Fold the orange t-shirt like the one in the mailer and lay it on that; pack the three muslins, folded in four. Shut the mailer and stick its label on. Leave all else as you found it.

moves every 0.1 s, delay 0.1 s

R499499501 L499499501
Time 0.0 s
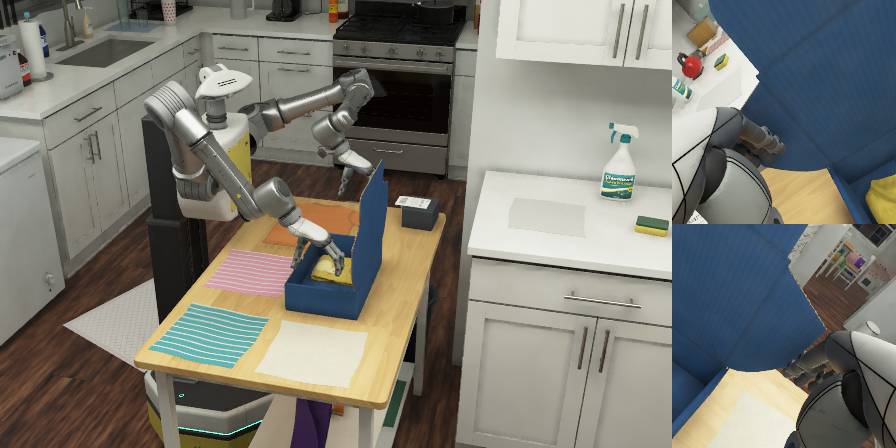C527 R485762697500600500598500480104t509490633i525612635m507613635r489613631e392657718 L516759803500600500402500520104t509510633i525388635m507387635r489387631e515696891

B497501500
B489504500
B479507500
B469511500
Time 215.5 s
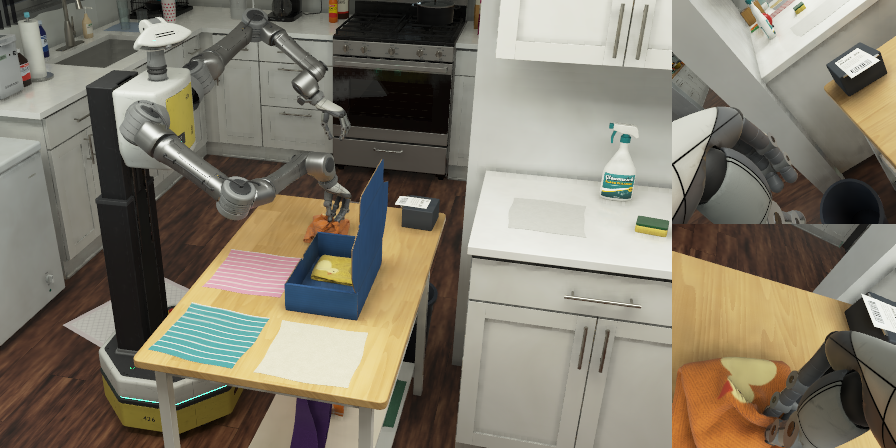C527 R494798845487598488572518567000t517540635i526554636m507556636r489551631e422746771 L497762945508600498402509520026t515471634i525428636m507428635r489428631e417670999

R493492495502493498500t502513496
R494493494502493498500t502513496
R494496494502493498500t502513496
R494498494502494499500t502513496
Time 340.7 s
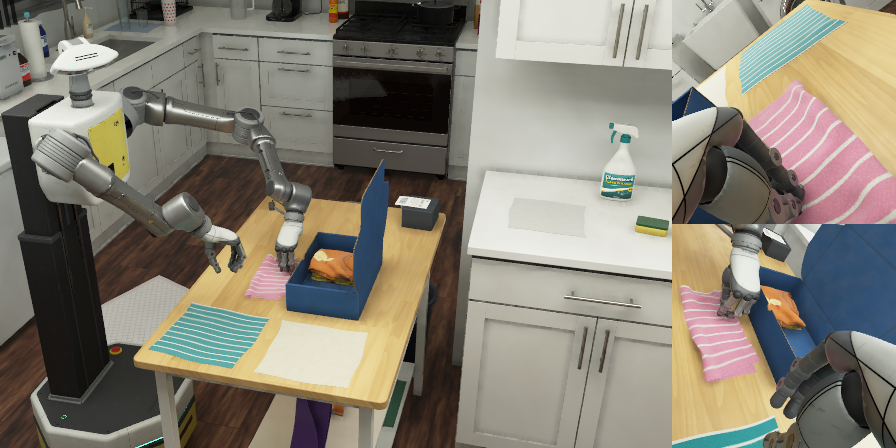C527 R421771713500600500588500547022t515531634i525570635m507569636r489570631e339668663 L457810778500600500522500598000t517457634i526449635m507448634r489449632e422724869

L497501496t501491497
Lt501491497e500500495
Lt501491497
L499501501t501491497
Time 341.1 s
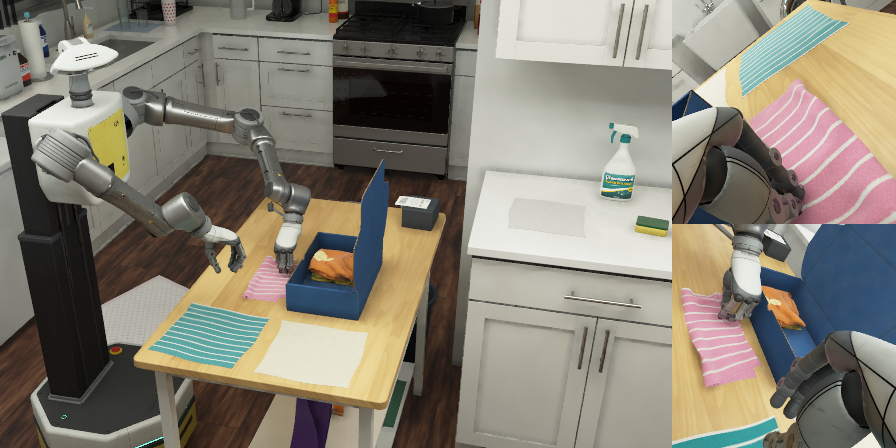C527 R421771713500600500588500547022t515531634i525570635m507569636r489570631e339668663 L457810776500600500522500598000t517457634i526449635m507448634r489449632e423723867

Lt501491497
L499500501t501491497
L498495503t501491497
L498489504t501491497
L498485504t501491497
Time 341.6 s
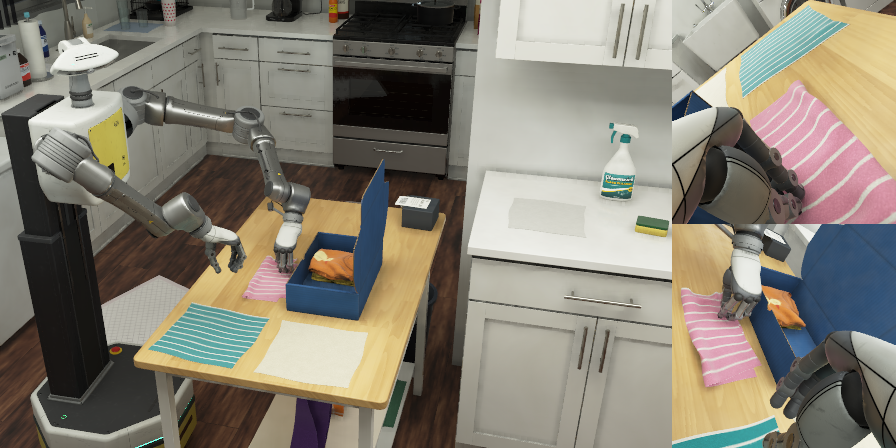C527 R421772712500600500588500547022t515531634i525570635m507569636r489570631e339668663 L457809777500600500522500598000t517457634i526449635m507448634r489449632e423722869

L498484504t501491497
L498484504t501491497
L498485504t501491497i498502498m500500499r500496500
L498490503t501491497
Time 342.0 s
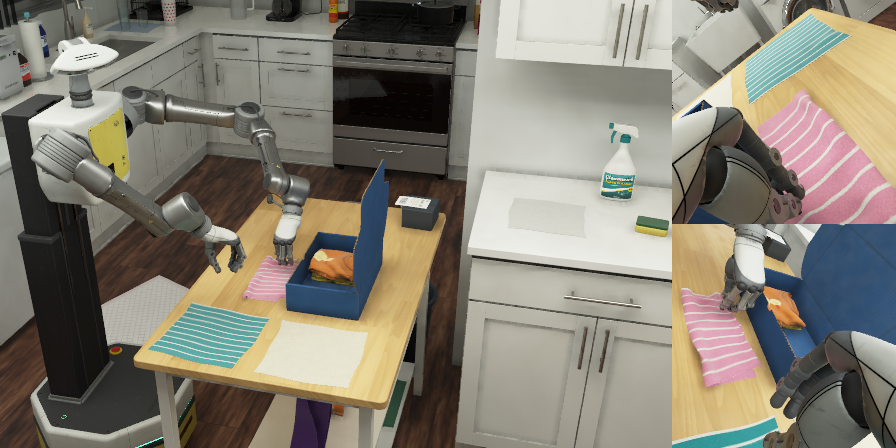C527 R421771713500600500588500547022t515531634i525570635m507569636r489570631e339668663 L456802778500600500522500598000t517457634i525448635m507448634r489448632e423718871

Lt501492497
Lt500492497m500501500
Lt500493498
R500499502m500501500 L499498502t500493498r500499500
R502501505500497500500t499496500i500504500m500504500r500504500e507504501 L499495505500499500500t499499499i500499500m500496501r500494500
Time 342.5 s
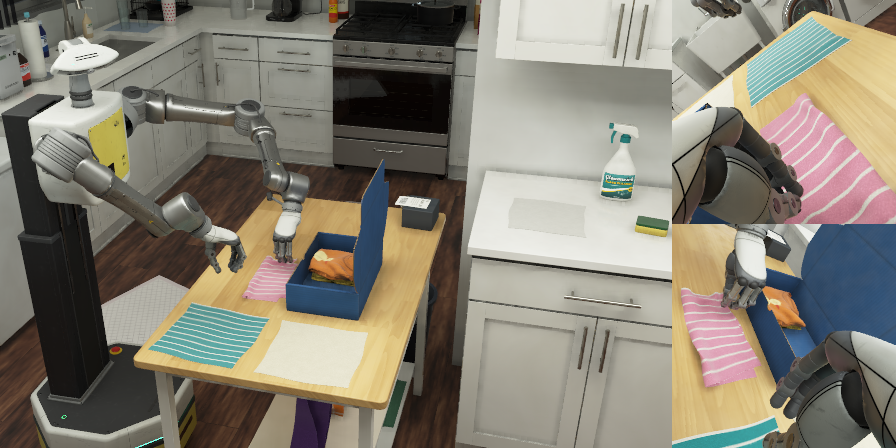C527 R421771713500600500588500547022t515531634i525570635m507570636r489570631e339668663 L456801778500600500522500598000t518456634i525446635m507447634r489445632e423717872

R505502509500494500500t499493500i500507500m500508500r500507500 L498491508500497500500t498511500i502487501m500484502r500485501
R509504513500491500500t499493500i500507500m500507500r500507500 L497487513500495500500t497520501i502478502m500479502r500480501e500486512
R512506517499488499500 L496484518500493500500t497519501i500481500m499487499r500487499e499481518
R513508519499486499500r500502500 L496481522500492500500i498488499m500489499r500491499e498479521
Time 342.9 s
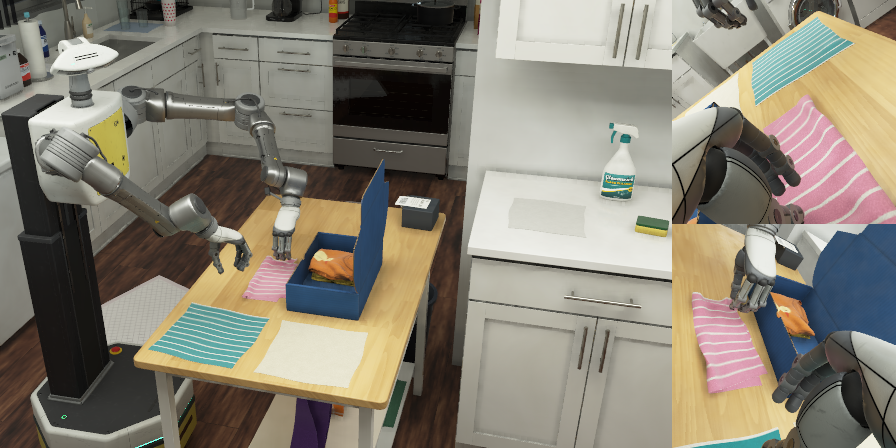C527 R425774717500600500581500558037t514524634i525578635m507577636r489578631e346668666 L456797783500600500515500599030t515473634i526426636m507428636r489426632e423711878

R514509520500485500500 L495480523500492500500r500495499
R514508520500484500500 L495480524499492500500
R513509519500484500500 L495482525500492500500t500501500m500499500
R512510518500484500500 L495482526500492500500
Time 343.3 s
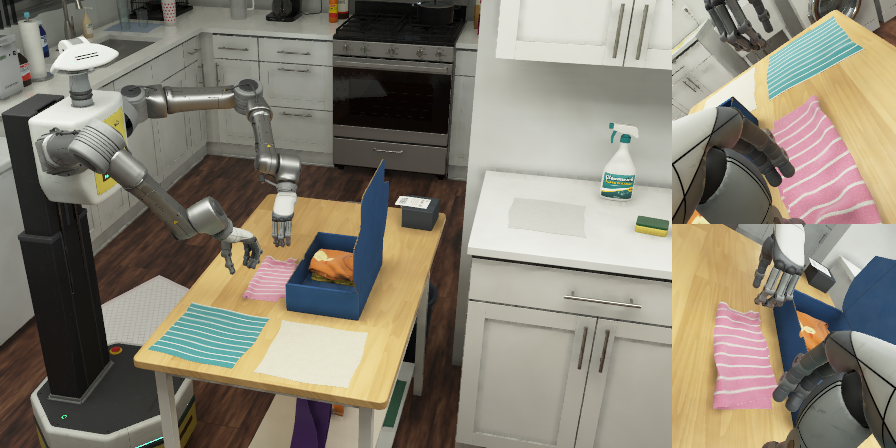C527 R432778726500600500564500577038t514524634i525578636m507578636r489579631e360667676 L454788794500600500502500600039t514477634i525421635m507421635r489421631e421701889

R512511517500485500500 L494483527500492500500
R511511516501487500500 L494484527500491501500e490483523
R510512516501489499500 L494486528500491501500e489485523
R509512515501490499500 L494486528500491500500e488487523
